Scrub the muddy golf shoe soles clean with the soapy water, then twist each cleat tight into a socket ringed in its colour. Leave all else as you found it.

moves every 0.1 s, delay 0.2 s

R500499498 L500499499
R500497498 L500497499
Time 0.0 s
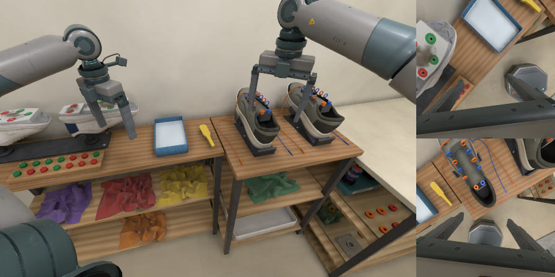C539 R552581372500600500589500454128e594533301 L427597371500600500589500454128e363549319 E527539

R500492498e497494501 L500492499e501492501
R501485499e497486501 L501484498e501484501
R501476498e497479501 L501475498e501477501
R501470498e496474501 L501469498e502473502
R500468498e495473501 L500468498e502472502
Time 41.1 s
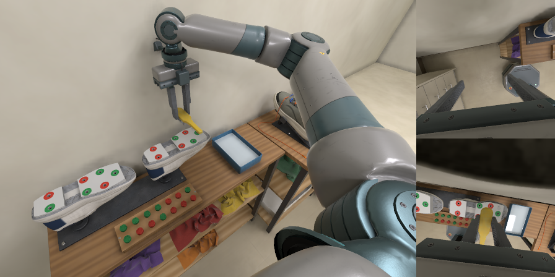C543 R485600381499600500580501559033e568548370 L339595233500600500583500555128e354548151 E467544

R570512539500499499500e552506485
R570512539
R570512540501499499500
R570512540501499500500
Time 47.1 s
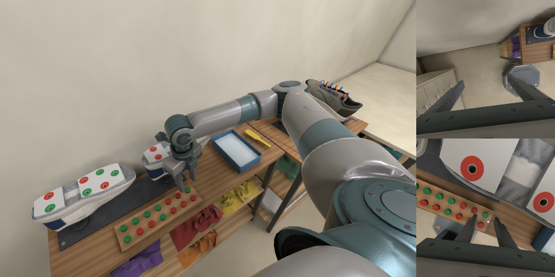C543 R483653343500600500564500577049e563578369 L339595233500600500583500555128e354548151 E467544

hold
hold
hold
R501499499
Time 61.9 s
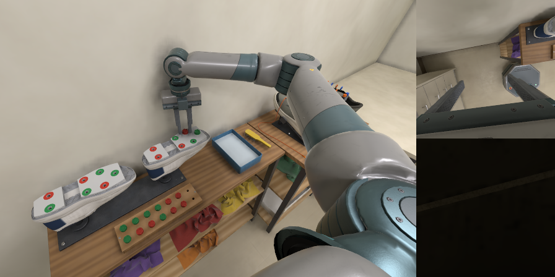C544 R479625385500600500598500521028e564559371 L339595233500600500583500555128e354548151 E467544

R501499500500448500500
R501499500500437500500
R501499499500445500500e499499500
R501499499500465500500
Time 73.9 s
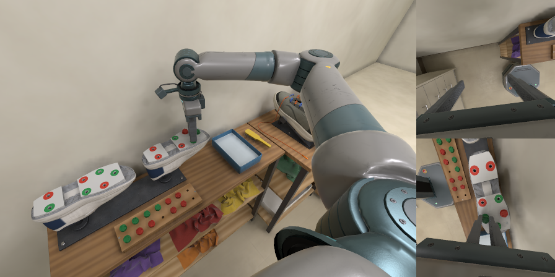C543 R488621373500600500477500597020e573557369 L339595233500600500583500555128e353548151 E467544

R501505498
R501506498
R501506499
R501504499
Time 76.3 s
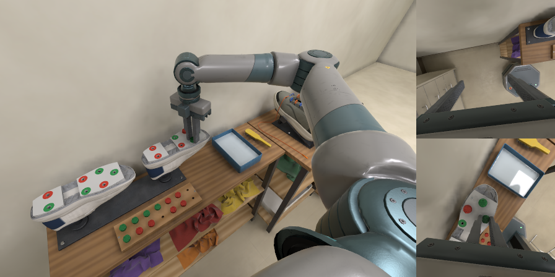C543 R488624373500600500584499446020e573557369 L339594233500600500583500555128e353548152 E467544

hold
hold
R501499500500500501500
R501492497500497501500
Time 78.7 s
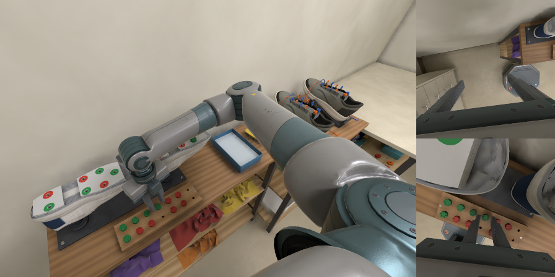C543 R457659326500600500564500577030e530578368 L339594233500600500583500555128e354548152 E467544

hold
hold
hold
R501499500500500500469
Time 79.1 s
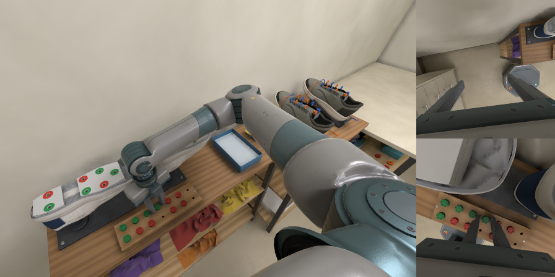C543 R457662326500600500564500577030e530580367 L339594233500600500583500555128e354548152 E467544

hold
hold
hold
R501496500
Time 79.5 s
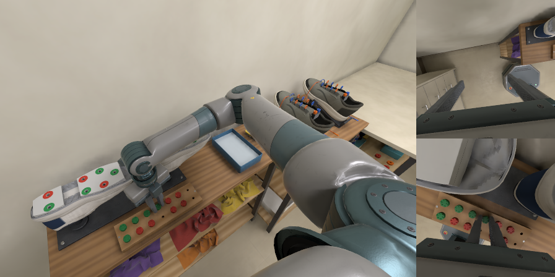C543 R457662326500600500564500577020e530580367 L339594233500600500583500555128e354548152 E467544

R502484500
R503468501
R508452506500498500500
R514443511500496500500
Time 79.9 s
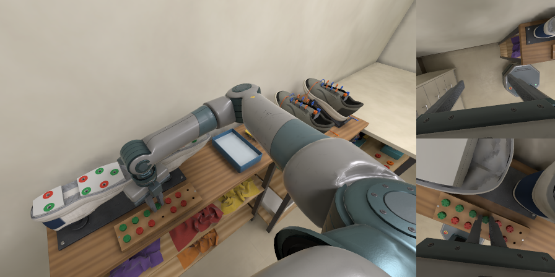C543 R457657326500600500564500577020e530578368 L339594233500600500583500555128e354548152 E467544

R521438517500494500500e524457509
R527437521500492500500
R529436524500491499500
R529438527500491499500
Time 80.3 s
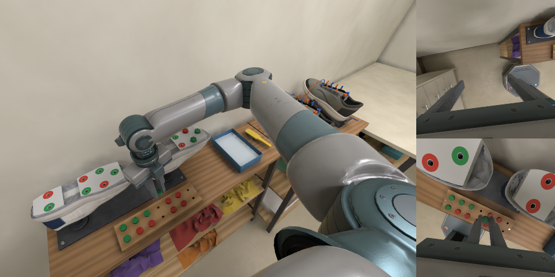C543 R462640330499600500560500580020e535569370 L339594233500600500583500555128e354548152 E467544

R524446538500490499500
R518458550500490500500
R510474562499490500500
R503487570500491500500
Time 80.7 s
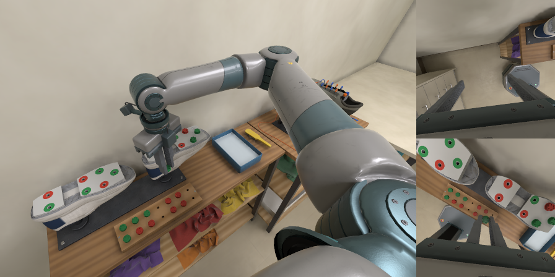C543 R471619343500600500549500587020e551553372 L339594233500600500583500555128e353548152 E467544

R499495573500491500500e508497499
R498499572501491500500 Le499499502
R498508557502493500500e498503500
R499515539502495500500 Le499495502
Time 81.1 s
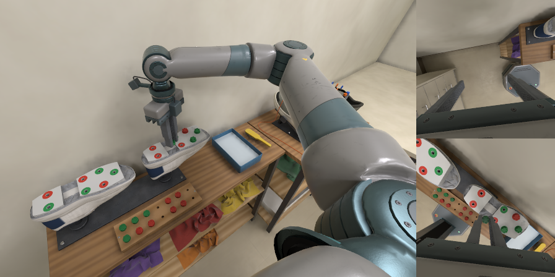C543 R471615364500600498541501591020e556551371 L339593233500600500583500555128e353547151 E467544

R501517520
R501509508
R501504502
hold
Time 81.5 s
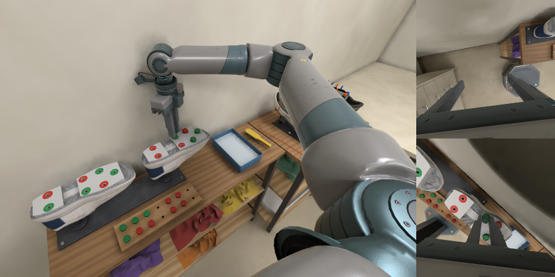C544 R471620377500600500536500593020e556553371 L339594233500600500583500555128e353548151 E467544

hold
hold
hold
R502502499
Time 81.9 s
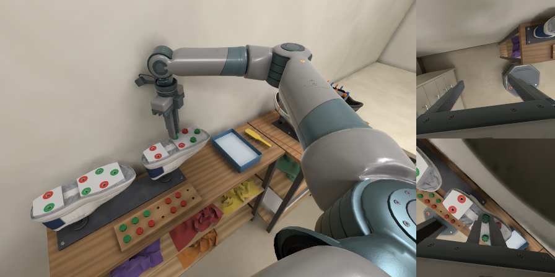C543 R470621377500600500536500593020e556553372 L339594233500600500583500555128e353548151 E467544

R502505499
R502506499
R501506500
R501504500
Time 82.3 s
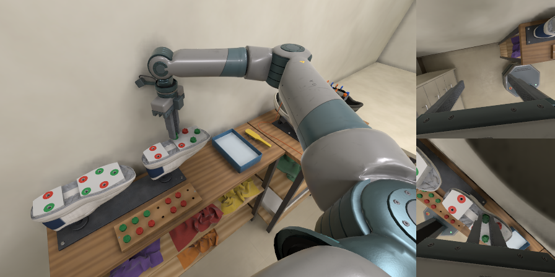C543 R471622377500600500536500593020e556554372 L339594233500600500583500555128e353548151 E467544

R501503500500504500500
R501502500500522501500
R501501500500543500500
R501501500500559500500
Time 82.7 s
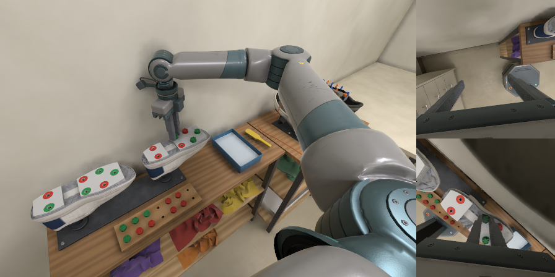C543 R470623377500600500542500591020e556555372 L339594233500600500583500555128e353548151 E467544

R501501500500565500500
R501501500500567500500
R501501500500564500500
R501500500500546500500e499501501
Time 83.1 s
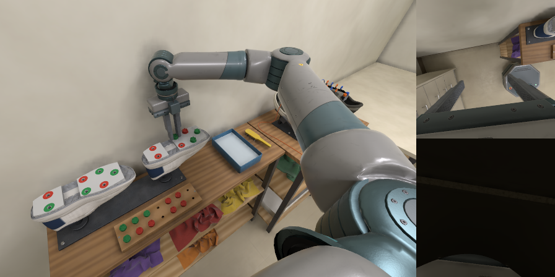C543 R470623377500600500591500542020e555556372 L339594233500600500583500555128e353548152 E467544

R501500500500525500500
hold
hold
hold
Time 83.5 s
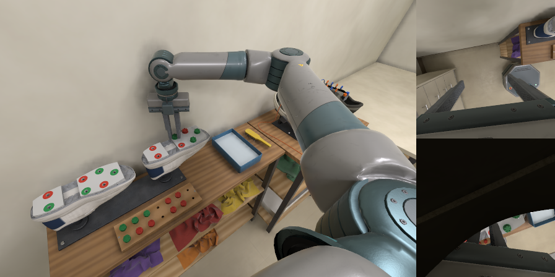C543 R470623377500600499600500503020e556556372 L339594233500600500583500555128e353548152 E467544

hold
R501500500501500500510
R501500500501500500508
hold
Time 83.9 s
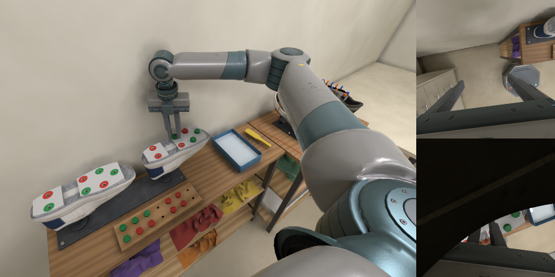C543 R470623377500600500600500502025e556556372 L339594233500600500583500555128e353548152 E467544

hold
R502499499500488500500
R502499499500467500500
R502499500499448500500e499500501
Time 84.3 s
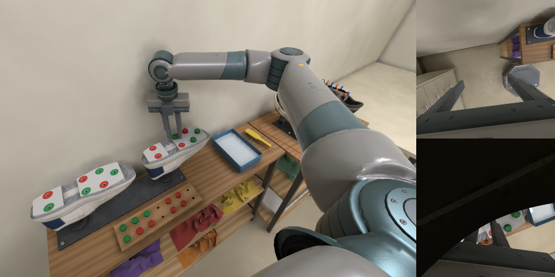C543 R470623377500600500600500505028e556556372 L339594233500600500583500555128e353548151 E467544

R501499500500438500500
R501499500500434500500
R501499499500433500500e498500501
R502499499500444500500
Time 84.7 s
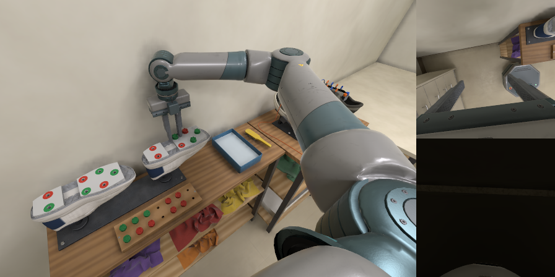C543 R470624377500600500576500565028e556556372 L339594233500600500583500555128e353548151 E467544

R502499500500465500500
hold
hold
hold
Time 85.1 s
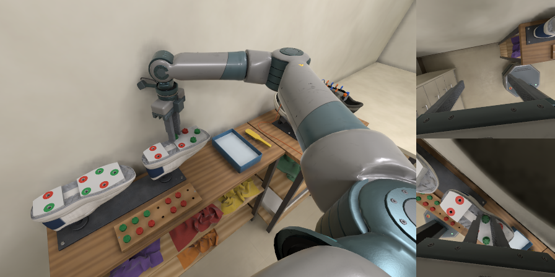C543 R471624377500600500536500593028e556556372 L339594233500600500583500555128e353548151 E467544

hold
R501499499500500500472
hold
hold
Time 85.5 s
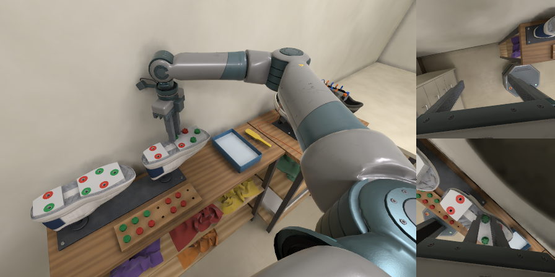C543 R471624377500600500535500594021e556556372 L339594233500600500583500555128e353548151 E467544

hold
R501499500500504500500
R501499500500522500500
R501500500500543500500e499500501
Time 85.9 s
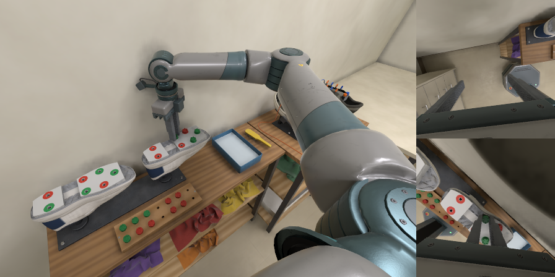C543 R471624377500600500536500593020e556556372 L339594233500600500583500555128e353548151 E467544

R501500500500559501500
R501500500500565500500
R501500500500567500500e499500501
R501500500500564500500
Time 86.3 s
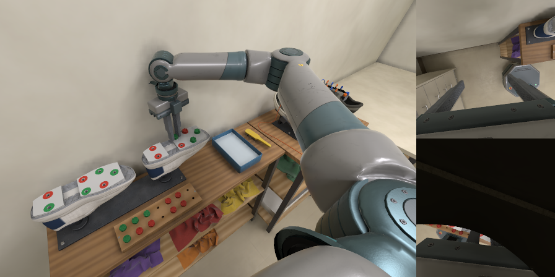C543 R470624377500600500581500558020e556557372 L339594233500600500583500555128e353548151 E467544

R501500500500546500500
R501499499500525500500
hold
R501499499
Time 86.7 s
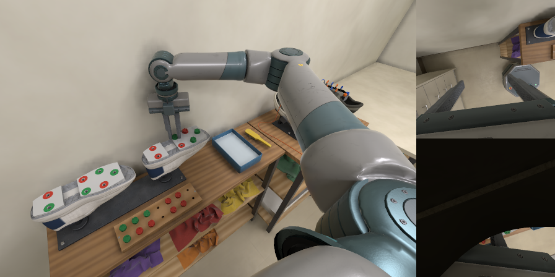C543 R470624377500600500600500505020e555556372 L339594233500600500583500555128e353548151 E467544

hold
hold
R501499499500501500510
hold
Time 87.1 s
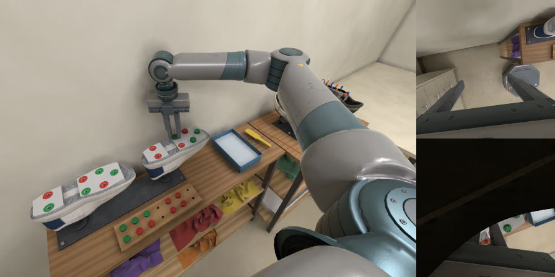C544 R470624377500600500600500503020e555556372 L339594233500600500583500555128e353548151 E467544

hold
hold
hold
hold
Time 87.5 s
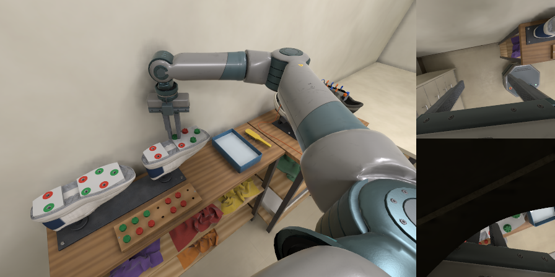C543 R470624377500600500600500502030e555556372 L339594233500600500583500555128e353548151 E467544

R503493498500498500500
R504480493500493501500
R509476479500487501500
R515482459500482500500
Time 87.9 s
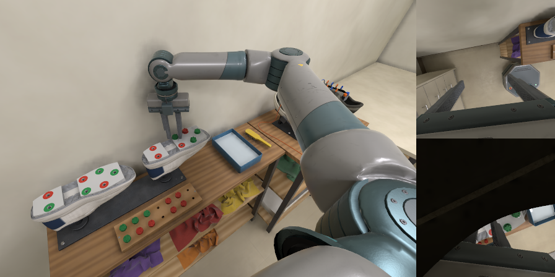C544 R471622376500600500600500504030e556555371 L339594233500600500583500555128e354548151 E467544

R521493441500478500500e514496499
R523500432500476500500e512497499 Le499498503
R522510432500475500500
R518525437500474500500
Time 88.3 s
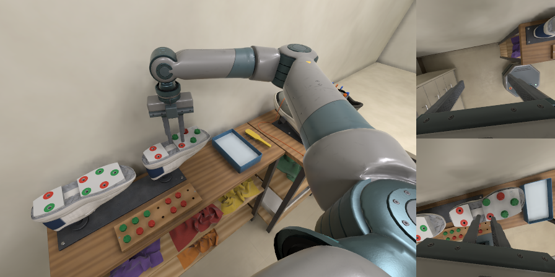C543 R475618363500600500597500524030e559555371 L339595233500600500583500555128e354549151 E467544

R512540445499473499500
R506553455499474499500
R502561462499474500500
R500565466499475500500
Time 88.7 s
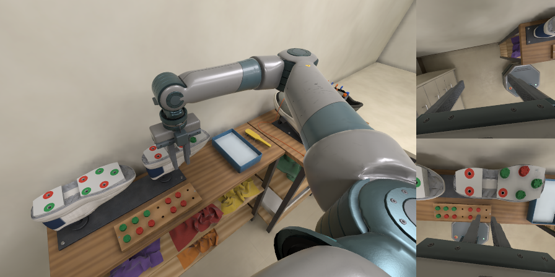C543 R480629340500600501583499556030e559560371 L339594233500600500583500555128e353548152 E467544

R500562471499478500500e485539497
R500556479499485500500e488534496
R501548488e494528496
R501540494500497501500
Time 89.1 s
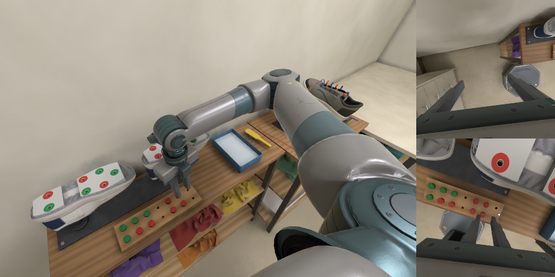C543 R480650330501600500566500575030e554573371 L339594233500600500583500555128e353548152 E467544

R502529498
R501516499
hold
hold
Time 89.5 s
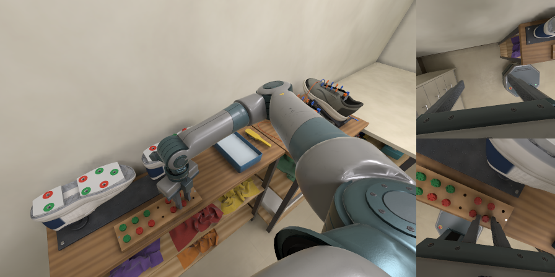C543 R480661329500600500564500577030e553579369 L339594233500600500583500555128e353548152 E467544

hold
R501499500500500500470
hold
hold
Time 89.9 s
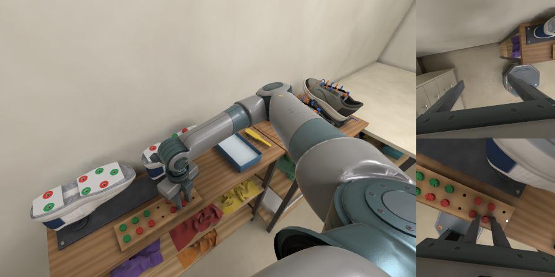C543 R480662329500600500564500577030e553580369 L339594233500600500583500555128e353548152 E467544

hold
R502497500
R502485500
R502470501500499500500
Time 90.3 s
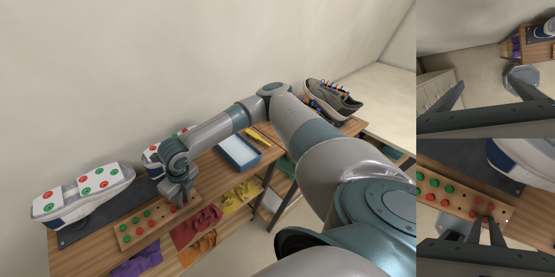C543 R480662329500600500564500577020e553579369 L339594233500600500583500555128e353548152 E467544

R502455506500494500500
R503447512500488500500
R504441520500480500500
R506438526500473500500e517455503
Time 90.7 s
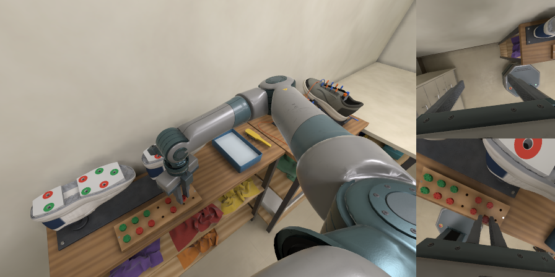C543 R480649331500600500559500580020e555572371 L339594233500600500583500555128e353548152 E467544

R507435531500469500500e518453501
R506436533500467500500
R503444539500467500500
R499455546500467500500
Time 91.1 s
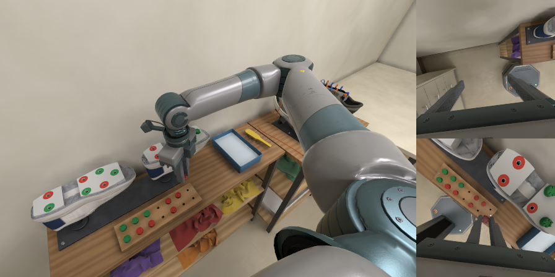C543 R482628341500600500530500595020e561557371 L339594233500600500583500555128e353548152 E467544

R493471556500467499500
R489485561501468500500
R490503550501475500500
R493515533501484500500
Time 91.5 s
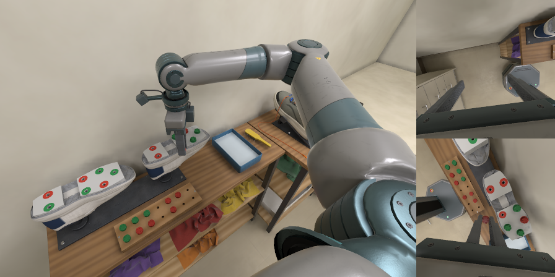C543 R480616358500600499492501600020e564551371 L339594233500600500583500555128e353548152 E467544

R497516516
hold
R501503501501499501500
hold
